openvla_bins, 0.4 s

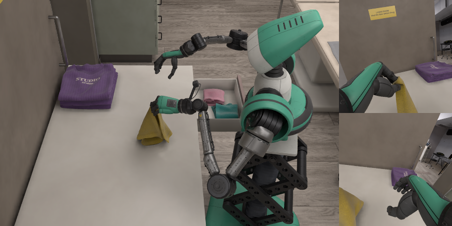R -28 -186 1790, -32 89 33, -91 -38 15, 50, tips 15 14 124, 21 79 125, 4 79 125, -13 80 121, -28 81 109. L -60 -30 1662, -50 22 84, 85 29 43, 0, tips 15 -39 125, 22 -51 126, 6 -49 125, -12 -47 121, -27 -49 109. Base. Camera 2139, 1 -74 -67

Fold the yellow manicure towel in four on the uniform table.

142 127 145 113 110 129 132 128 128 128 128 128 128 128 128 128 128 128 128 128 128 128 127 106 97 88 141 148 0 128 128 128 128 128 128 128 128 128 128 128 128 128 128 128 128 128 128
